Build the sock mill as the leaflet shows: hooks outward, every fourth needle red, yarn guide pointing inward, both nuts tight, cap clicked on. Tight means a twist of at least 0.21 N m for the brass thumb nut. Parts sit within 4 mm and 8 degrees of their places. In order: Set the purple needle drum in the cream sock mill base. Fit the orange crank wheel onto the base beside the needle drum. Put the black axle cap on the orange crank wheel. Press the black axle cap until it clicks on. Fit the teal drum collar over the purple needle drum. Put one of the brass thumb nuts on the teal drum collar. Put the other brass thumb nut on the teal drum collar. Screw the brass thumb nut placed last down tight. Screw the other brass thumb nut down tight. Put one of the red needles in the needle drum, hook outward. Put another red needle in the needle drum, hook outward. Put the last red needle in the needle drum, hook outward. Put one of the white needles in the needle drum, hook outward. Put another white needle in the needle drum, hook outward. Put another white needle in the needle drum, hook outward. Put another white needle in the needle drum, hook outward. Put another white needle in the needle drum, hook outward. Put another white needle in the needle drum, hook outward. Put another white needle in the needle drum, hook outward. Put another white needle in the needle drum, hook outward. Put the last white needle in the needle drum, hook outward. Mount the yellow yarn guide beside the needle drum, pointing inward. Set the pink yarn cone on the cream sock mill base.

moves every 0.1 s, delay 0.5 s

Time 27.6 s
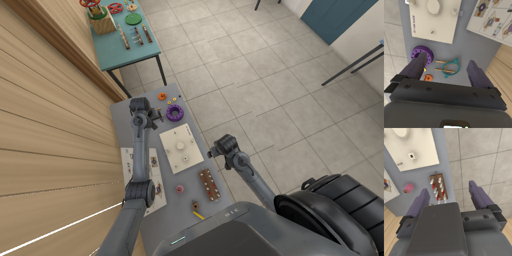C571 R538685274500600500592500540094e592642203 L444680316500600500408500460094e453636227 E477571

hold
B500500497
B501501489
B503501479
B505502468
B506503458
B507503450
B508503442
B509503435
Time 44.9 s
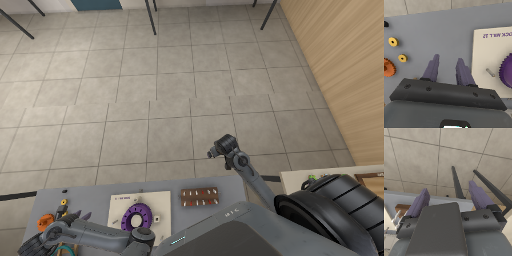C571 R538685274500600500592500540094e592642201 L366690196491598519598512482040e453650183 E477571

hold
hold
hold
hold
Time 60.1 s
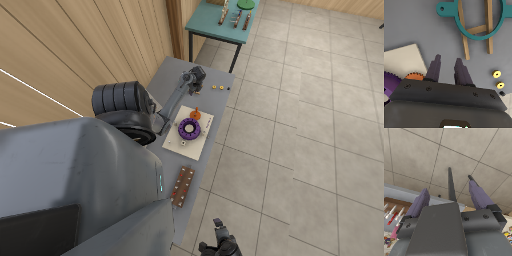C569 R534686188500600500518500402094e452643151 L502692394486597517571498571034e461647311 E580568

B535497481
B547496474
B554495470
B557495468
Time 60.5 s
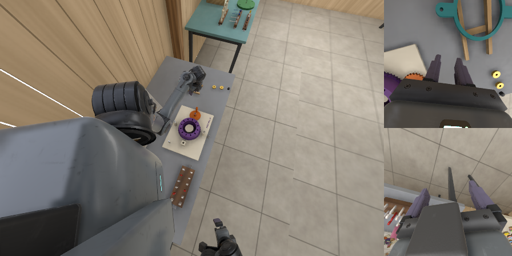C569 R534686188500600500518500402094e453643152 L502692394486597518571498571034e462647311 E580568

B556495469
B551496472
B541497477
B528498484
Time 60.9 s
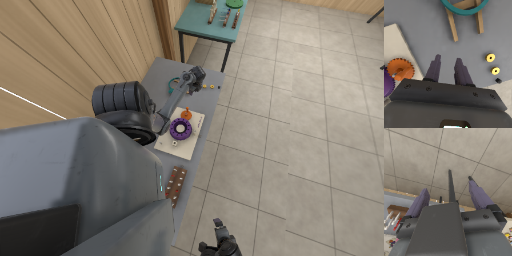C569 R534686188500600500518500402094e454643152 L502692394486597518571497571034e465647311 E580568

B514498492
hold
hold
hold
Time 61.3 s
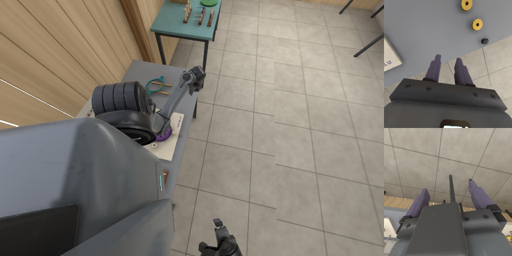C569 R534686188500600500518500402094e453643152 L503692394486597518571497571034e463647311 E580568

hold
hold
hold
L499501502
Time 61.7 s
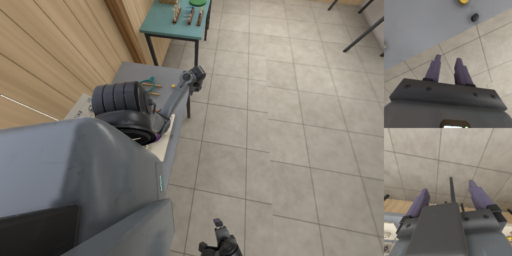C569 R534686188500600500518500402094e452643152 L502692394486597518571498571034e460647311 E580568

L497504513498499498500
L494508525496498496500
L491512538495497495500
L489515547493496494500
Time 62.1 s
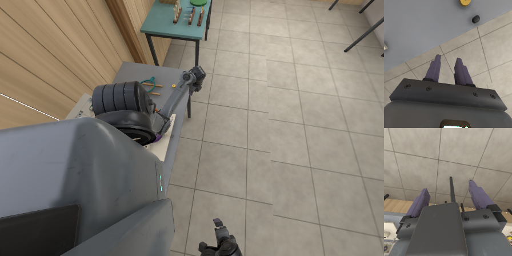C569 R534686188500600500518500402094e452643151 L502692394486597518571498571034e460647311 E580568

L488516550493496494500
L489516548493496494500
L491517536495497495500
L494517522498498497500
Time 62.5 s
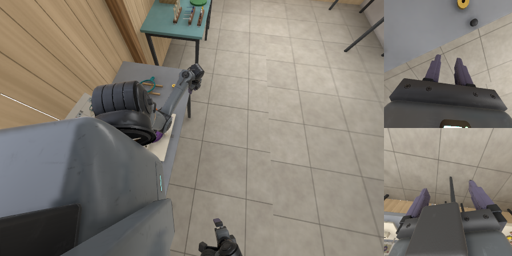C569 R534686188500600500518500402094e452643152 L500695401489599513569498572034e465645319 E580568

L497512509
L499504502500500500500
hold
hold
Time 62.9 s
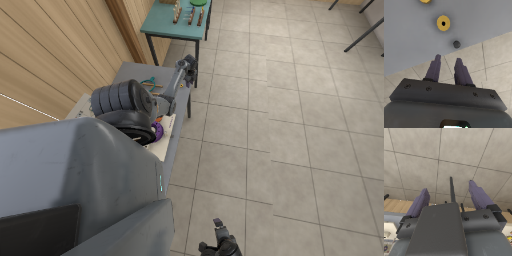C569 R534686188500600500518500402094e452643151 L495702422498600502564500576034e469632340 E580568

hold
hold
hold
L499501500
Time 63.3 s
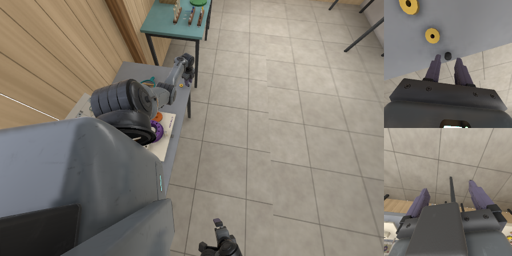C569 R534686188500600500518500402094e452643152 L494706426500600500564500577034e469629343 E580568

hold
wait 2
L499506500
L498512501500500499500
L499514501
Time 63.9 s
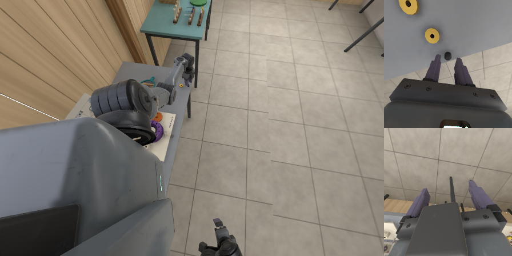C569 R534686188500600500518500402094e452643151 L494706426500600500564500577034e469629343 E580568

L500513501
L500508500
hold
hold
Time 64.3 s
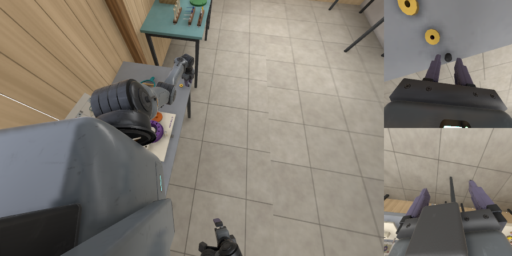C569 R534686188500600500518500402094e452643151 L493709426500600500564500577034e469628344 E580568

L500500500500501500466
hold
hold
L500500500
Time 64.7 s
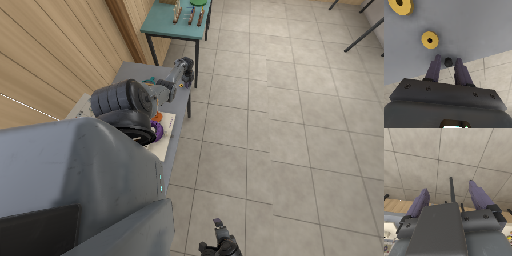C569 R534686188500600500518500402094e452643152 L493712426500600500564500577034e469627346 E580568

hold
hold
hold
hold
L498489497500497500500
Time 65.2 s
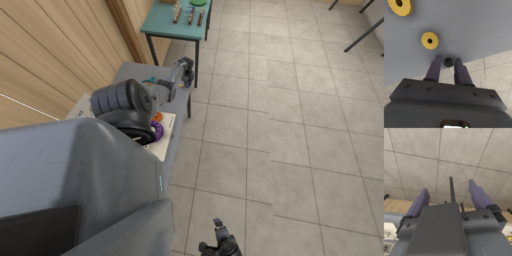C569 R534686188500600500518500402094e452643151 L493713426500600500564500576019e469627346 E580568

L495478491500492500500
L486479478499483500500
L477484465499473500500
L471487458499468500500
L470488458499467500500
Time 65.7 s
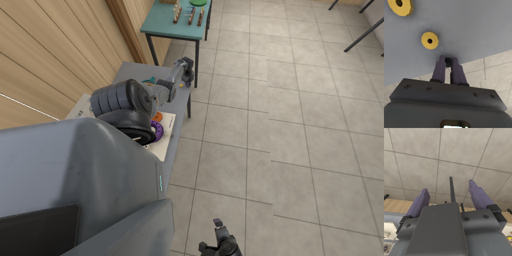C569 R534686188500600500518500402094e452643151 L493710426501600500563499578017e468628344 E580568

L475490465499472501500
L483493474499479501500
L491496486499488500500
hold
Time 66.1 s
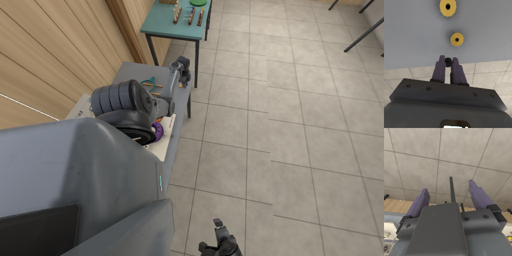C569 R534686188500600500518500402094e452643151 L484702413501600501532499595017e467642325 E580568

L500500500500499500500
L500500500
B499499501
B498491510
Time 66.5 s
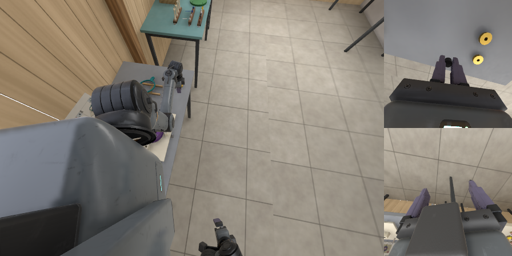C569 R534686188500600500518500402094e452643151 L476699401501600500500500600017e467647312 E580568

B497477525
B497463540
B496457547
B496460544
